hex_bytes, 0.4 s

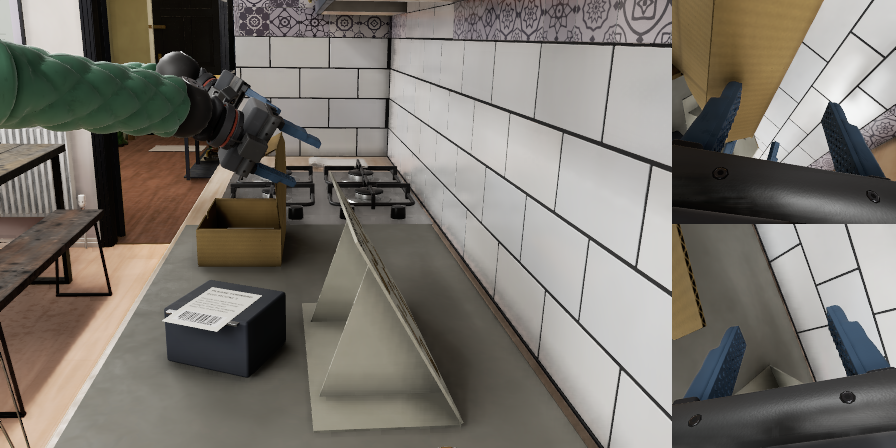R -56 195 1031, 81 44 38, 52 -84 -13, 68. L -137 168 1236, 84 44 -33, 51 -84 17, 68. Base. Camera 414, 0 28 96, 100 -1 0

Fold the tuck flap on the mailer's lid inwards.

8058017F180080080060D9438595FB800800800628800800800
